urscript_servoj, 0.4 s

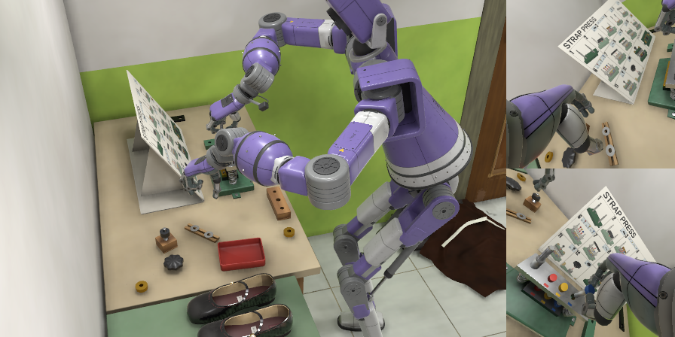R joints 109 37 -94 123 38 -87 69, 496 -78 141, 11 -24 -96, 96 26 4, 5, tips 18 32 106, 19 60 108, 7 44 63, -10 42 56. L joints 104 65 -85 113 63 -54 34, 528 219 143, 0 0 -100, -94 35 0, 53, tips 15 -13 124, 24 -80 125, 6 -81 125, -10 -41 66. Torso joints 427. Base. Camera 335 1490 1155, 4 -80 -59, -100 -2 -3
servoj([1.8959, 0.6466, -1.6349, 2.1416, 0.6689, -1.5115, 1.2015]) # right
rq_move(241) # right
set_thumb([0.018, 0.032, 0.106]) # right
set_index([0.019, 0.060, 0.108]) # right
set_middle([0.007, 0.044, 0.063]) # right
set_ring([-0.010, 0.042, 0.056]) # right
servoj([1.8177, 1.1332, -1.4792, 1.9648, 1.1078, -0.9503, 0.5975]) # left
rq_move(115) # left
set_thumb([0.015, -0.013, 0.124]) # left
set_index([0.024, -0.080, 0.125]) # left
set_middle([0.006, -0.081, 0.125]) # left
set_ring([-0.010, -0.041, 0.066]) # left
set_torso([0.427])
set_base([0.000, 0.000, 0.0000])

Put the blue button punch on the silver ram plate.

servoj([1.8841, 0.6413, -1.6400, 2.1324, 0.6661, -1.5083, 1.2003]) # right
rq_move(255) # right
set_thumb([0.018, 0.038, 0.103]) # right
set_index([0.019, 0.051, 0.104]) # right
rq_move(114) # left
set_index([0.024, -0.081, 0.125]) # left
set_base([0.000, 0.000, -0.0002])
